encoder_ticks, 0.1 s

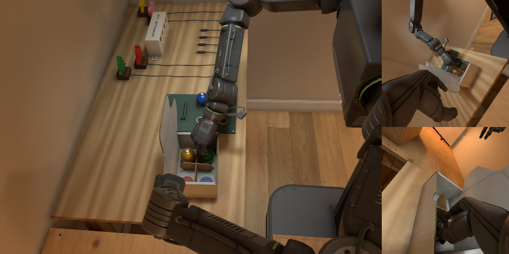R joints 78 25 -118 100 35 -29 46, 464 20 61, 10 -1 -99, 46 89 4, 6, tips 13 26 104, 13 53 105, 6 37 56, -8 35 50, -18 34 45. L joints 96 72 -102 96 126 -59 -92, 508 301 259, 34 -4 -94, 12 99 0, 24, tips 13 -14 104, 13 -65 105, 5 -36 62, -9 -34 56, -18 -32 50. Torso joints 798. Base. Camera 344 646 983, 15 -61 -78, -99 -12 -10
2940,2329,707,3185,2445,1718,2570,6,13,26,104,13,53,105,6,37,56,-8,35,50,-18,34,45,3136,2866,890,3143,3486,1381,1002,24,13,-14,104,13,-65,105,5,-36,62,-9,-34,56,-18,-32,50,798,0,0,2048

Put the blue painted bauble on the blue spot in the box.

2940,2329,707,3185,2445,1718,2570,11,13,23,104,13,56,105,6,38,59,-8,34,54,-18,34,47,3136,2866,890,3143,3486,1381,1002,24,14,-14,104,14,-65,106,5,-36,62,-9,-33,56,-18,-32,50,798,0,0,2048
